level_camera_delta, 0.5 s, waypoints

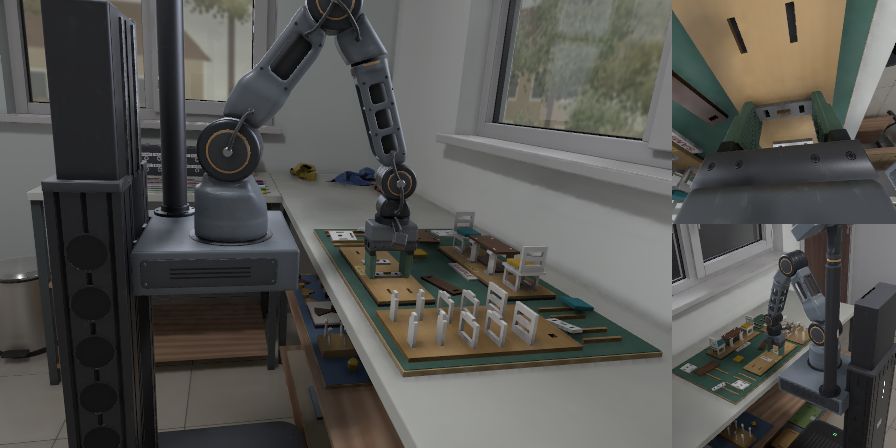R 127 336 915, 0 100 0, -98 0 -22, 62. Base. Camera 372, 2 26 97, 100 -6 0

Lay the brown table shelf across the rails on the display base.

R500494500500500500511 B500500500
